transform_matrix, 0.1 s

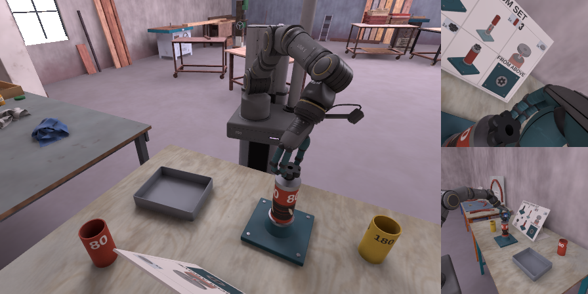R 596 189 211, 0 0 -100, 83 -56 0, 35, tips 13 15 104, 17 62 105, 3 65 105. Base. Camera 1033 185 532, -79 -29 -54, -34 94 -1
matrix: 0.561 0.828 -0.002 0.596 0.828 -0.561 0.000 0.189 -0.001 -0.002 -1.000 0.211; gripper: 0.035; thumb: 0.013 0.015 0.104; index: 0.017 0.062 0.105; middle: 0.003 0.065 0.105
base: 0.000 0.000 0.000

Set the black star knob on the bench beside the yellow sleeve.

matrix: 0.122 0.993 -0.002 0.597 0.993 -0.122 -0.002 0.190 -0.002 -0.002 -1.000 0.212; gripper: 0.021; thumb: 0.014 0.030 0.101; index: 0.017 0.053 0.103; middle: 0.003 0.058 0.103
